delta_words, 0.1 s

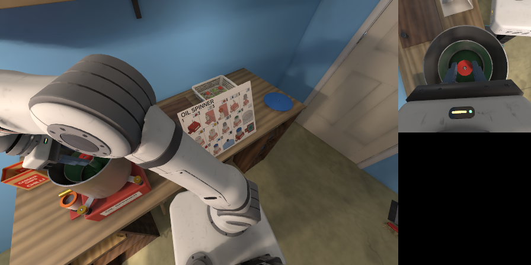R -369 415 218, 44 88 19, 39 0 -92, 36. Base. Camera 689, 0 80 60, 100 0 0

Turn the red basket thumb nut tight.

R right 1 cw 11 close 12 B500500500
